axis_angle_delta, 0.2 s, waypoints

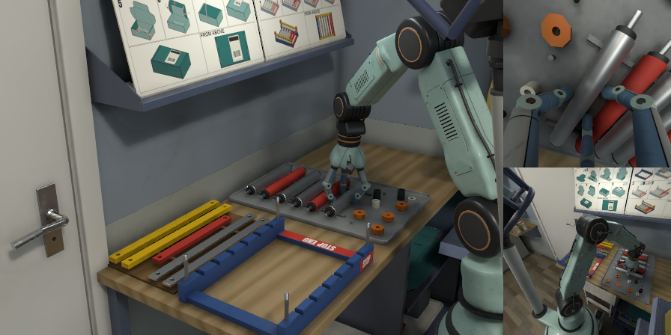R 346 -285 875, 3 -1 -100, 99 -16 3, 50, tips 0 -33 147, 28 17 146, -28 17 146. Base. Camera -49 1118 1527, 40 -84 -37, -90 -43 -1

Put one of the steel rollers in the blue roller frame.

position: 0.0 0.0 0.0; rotation: 0.19 0.46 0.87 0.6; gripper: 3.5; thumb: 0.0 0.5 0.0; index: -0.6 -0.4 0.0; middle: 0.6 -0.4 0.0
base: 0.0 0.0 0.0
